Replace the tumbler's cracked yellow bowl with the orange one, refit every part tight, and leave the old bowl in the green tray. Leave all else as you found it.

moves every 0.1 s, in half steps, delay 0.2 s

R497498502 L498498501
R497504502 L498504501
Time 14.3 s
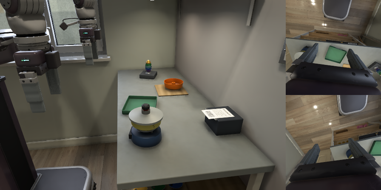C525 R442557356500600500497500600094e420434366 L449551438500600500496500600094e420435456

R498518501e502520499 L497518502e500518500
R498532501e498536501 L497534502e498534501
R498538501e497540502 L498540501e498542501
R498532501e497536502 L498532501e497536502
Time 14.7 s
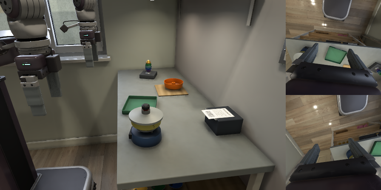C525 R442561356500600500497500600094e420438366 L449556438500600500496500600094e420439456

R497520502e497522502 L497520502e497522502
hold
hold
R499498503
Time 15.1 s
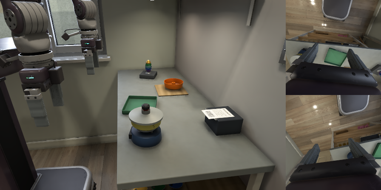C525 R442566356500600500497500600094e420443366 L449561438500600500496500600094e419444456

hold
hold
B504499501
B514495502
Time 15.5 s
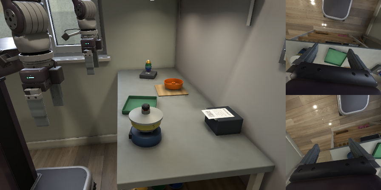C525 R442566356500600500497500600094e420443366 L449561438500600500496500600094e420444456

B528489504
B541484505
B549481506
B551481507
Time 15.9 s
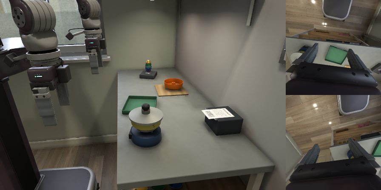C525 R450565354501600500496500600094e427443364 L456560437500600500495500600094e426444454

B547482507
L493496504 B539485506
B527490504
B512496502
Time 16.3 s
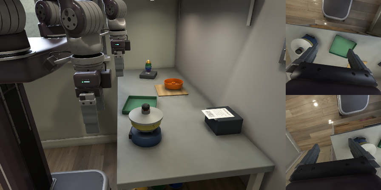C525 R475567348500600500494500600094e450443358 L480561431499600500493500600094e447444448

hold
hold
hold
hold
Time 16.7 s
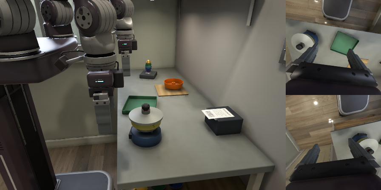C525 R479566347500600500494500600094e457443357 L484561430500600500493500600094e454444447

hold
hold
hold
hold
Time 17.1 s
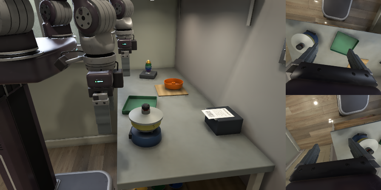C525 R480566347500600500494500600094e457443357 L485561430500600500493500600094e454444447

L506504484500506500460
L519510464500514500460
L530518440500524500462
L538524423500532500500
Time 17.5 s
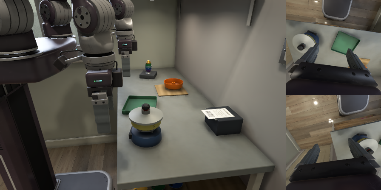C525 R480566347500600500494500600094e457443357 L486562426500600500498500600058e456446444

L543526412499536498500
L545526411499536498500
L543526412499536498500
L541524416497536499500
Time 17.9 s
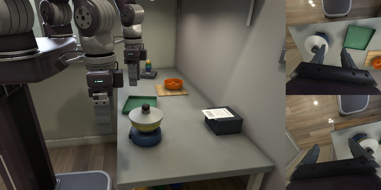C525 R480566347500600500494500600094e457443357 L496568407499600501523499597051e461457433

L533520433496528498500
L521514455498518497500
L509506477499510498500
hold
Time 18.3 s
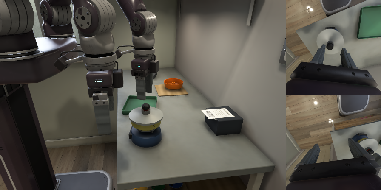C525 R480566347500600500494500600094e457443357 L503572392500600501543500590051e464468425

hold
hold
hold
hold
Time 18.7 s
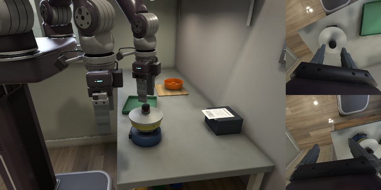C525 R480566347500600500494500600094e457443357 L504572391500600500544500590051e465469424

hold
L498496504
hold
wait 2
L496510500500506500500
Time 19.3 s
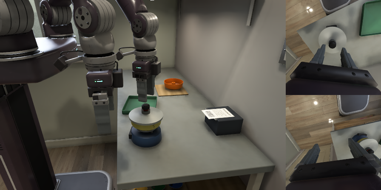C525 R480566347500600500494500600094e457443357 L504572392500600500544500590051e464469425

L493522500500510500500
L493526500499508498500
L493526500499506498500
L494524502500504500500
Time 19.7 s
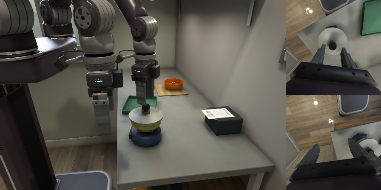C525 R480566347500600500494500600094e457443357 L503576391500600500548500588051e465471424

L497518502500510500500
L498510501500548500500
L498502501500588500500
L498498501500606500500
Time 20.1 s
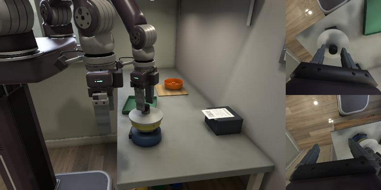C525 R480566347500600500494500600094e457443357 L503581391500600500563500578051e466474423

L498498501500608500500
L498498501502608499500
L498498501502610499500
L498498501500610500500
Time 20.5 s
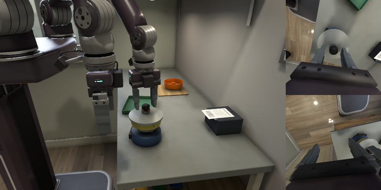C525 R480566347500600500494500600094e457443357 L503581391500600500600500507051e466475423

L497498502500610500500
L498498504500610500500
L499498503502608499500
L498498501502596499500
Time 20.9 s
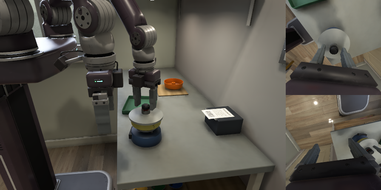C525 R480566347500600500494500600094e457443357 L502581391500600500579500439051e466474423

L498498501500578500500
L498498501500546500500
hold
L497498502
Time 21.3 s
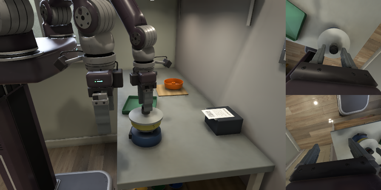C525 R480566347500600500494500600094e457443357 L503581391500600500523500403051e466475423

L497498502500500500460
L498498501500500500460
L498498501500500500460
L498498504500500500490
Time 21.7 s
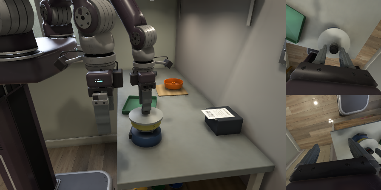C525 R480566347500600500494500600094e457443357 L503581391500600500522500402027e466475423

L498498504498498501490
L498498504498498501490
hold
L498498504499500498500
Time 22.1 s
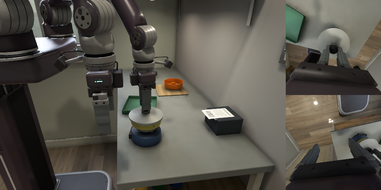C525 R480566347500600500494500600094e457443357 L503581391500600500522500402027e466475423

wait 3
L498510504
L498518504500496500500
L498520504498476501500
L498520504497454499500
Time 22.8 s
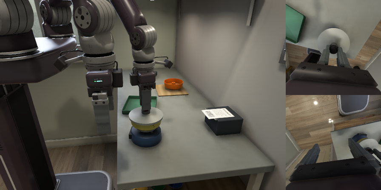C525 R479566347500600500494500600094e457443357 L503581391500600500522500402027e466475423

L498520504497446499500
L499520506497448499500
L497520507497466499500
hold
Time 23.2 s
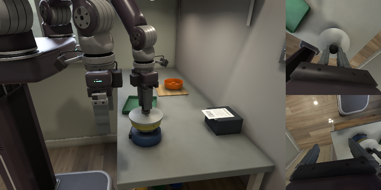C525 R479566347500600500494500600094e458444357 L503581391500600500551500414027e466475422

L497520507500496500500
hold
hold
L497520507500454500500
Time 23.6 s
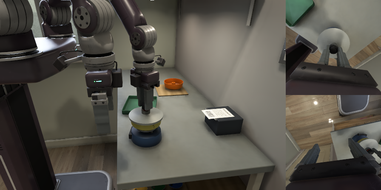C525 R479566347500600500494500600094e457443357 L503581391500600500560500420027e466475423

L497520507498408501500
L497518507497392499500
L497518507499388498500
L497516507500390500500
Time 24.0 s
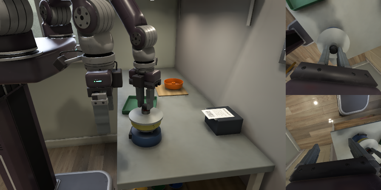C525 R479566347500600500494500600094e457443357 L503581390500600500588500453027e466475423

L495516508499390498500
L495516508499390498500
L494514506500390500500
L493514507500390500500
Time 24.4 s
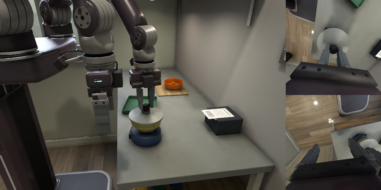C525 R480566347500600500494500600094e457443357 L503581390501600499590500543027e466475423

L493512507500392500500
L493512507499392503500
L492512505498390501500
L492510505498390501500
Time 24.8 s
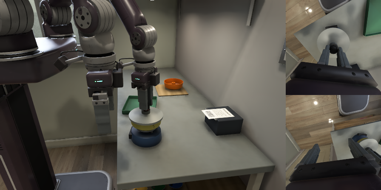C525 R480566347500600500494500600094e457443357 L503581391501600500540500592027e466475423

L492510505498390501500
L492508503497390502500
L492508503496390500500
L492508503497390499500
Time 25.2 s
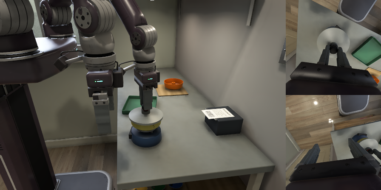C525 R480566347500600500494500600094e457443357 L503581391501600501450500587027e466475423

L494506502497390499500
L494506502496390498500
L494504502496390498500
L496504500498390497500
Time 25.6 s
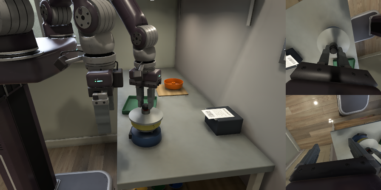C525 R480566347500600500493500600094e457443357 L503581391500600501402500522027e466475423

L496504500499394498500
Re500500500 L496502500499416498500e504496495
L497502502499446498500
L497500502499472498500
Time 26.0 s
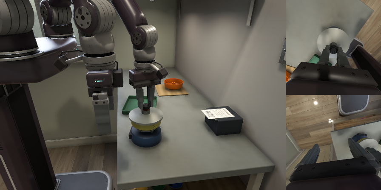C525 R480566347500600500494500600094e457443357 L503581391499600500413499450027e466475423

hold
hold
L497500502501500497513
hold
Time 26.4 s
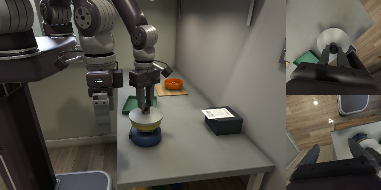C525 R480566347500600500494500600094e457443357 L503581391500600500420499440027e466474423

hold
hold
L500498500500506500500
L498498501500546500500
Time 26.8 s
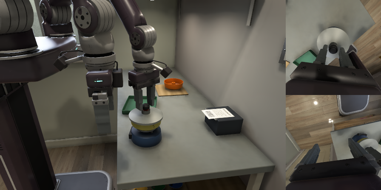C525 R480566347500600500494500600094e457443357 L502581391500600500420500440040e466474423

L498498501500588500500
L498498501500606500500
L498498501500608500500
L498498501500608500500
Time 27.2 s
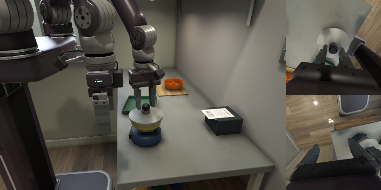C525 R480566347500600500494500600094e457443357 L503581391500600500402500481040e466474423

L499498503500610500500
L499498503502610499500
L498498501502608499500
L498498501501608502500
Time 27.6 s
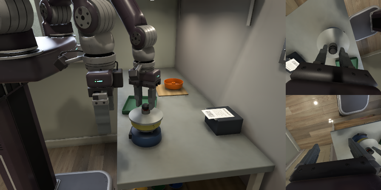C525 R480566347500600500494500600094e457443357 L503581391500600500420501559040e466474423

L497498502501608502500
L497500502500610500500
L498498501500610500500
L498498501502610499500
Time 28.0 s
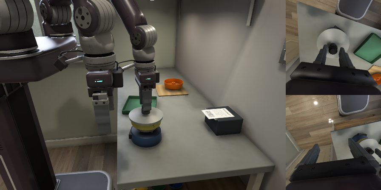C525 R480566347500600500494500600094e457443357 L503581391500600500490500599040e466474423

L498498501502608499500
L497498502500610500500
L499498503500608500500
L499498503502610499500
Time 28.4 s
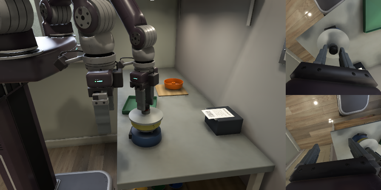C525 R480566347500600500494500600094e457443357 L503581391501600500567500574040e466474423

L498498501502610499500
L498498501500608500500
L498498501500610500500
L498498501502610499500
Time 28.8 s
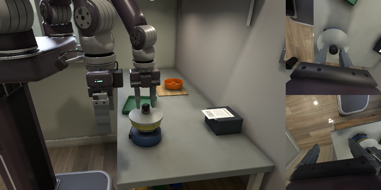C525 R480566347500600500494500600094e457443357 L503581391500600499600500490040e466475423

L498498501502610499500
L498498501502610499500
L498498501500608500500
L498498501500608500500
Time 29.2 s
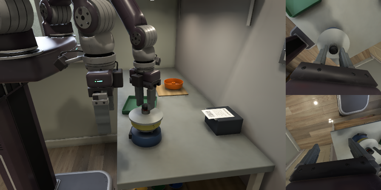C525 R480566347500600500494500600094e457443357 L503581391500600500567500426040e466475423

L498498504502610499500
L497498502502608499500
L498498501500602500500
L498498501500564500500
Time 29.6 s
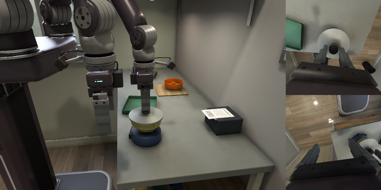C525 R480566347500600500494500600094e457443357 L503581391501600500480500402040e465475423

hold
L498498501500502500500
L498498501500500500460
hold
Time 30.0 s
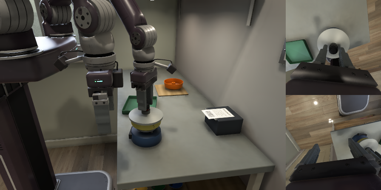C525 R480566347500600500494500600094e457443357 L503581391501600500453500411040e466475423

hold
hold
L497498502500492500500
L497498502500452500500
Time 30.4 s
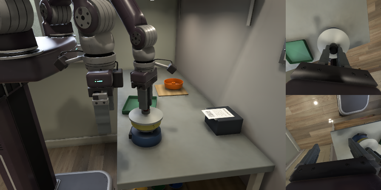C525 R480566347500600500494500600094e457443357 L503581391501600500453500412027e466475423

L497500502498412501500
L497500502498396501500
L497502502497392499500
L497502502497392499500
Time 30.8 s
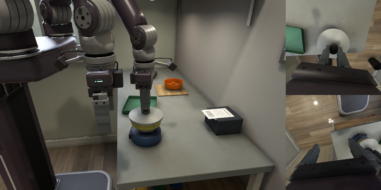C525 R480566347500600500494500600094e457443357 L503581391500600500507500400027e466475423

L498502501497390499500
L498504501497390499500
L497504502497392499500
L497504502499392498500
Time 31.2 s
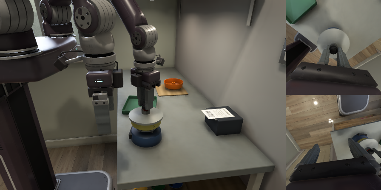C525 R480566347500600500494500600094e457443357 L503581391500600501572501431027e466475423

L497504502499390498500
L497504502498390497500
L497504502498392497500
L498504501499392498500
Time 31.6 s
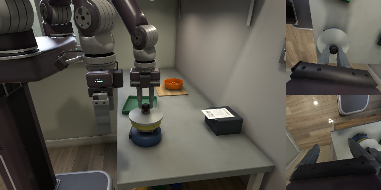C525 R480566347500600500494500600094e457443357 L503580391499600500600501507027e466475423

L497504502499390498500
L497504502499390498500
L497504502499390498500
L497504502499390498500
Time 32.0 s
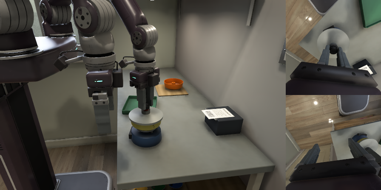C525 R480566347500600500494500600094e457443357 L503580391500600500554501584027e466475423

L497504502499390498500
L497504502499392498500
L497504502500390500500
L497504502499390498500
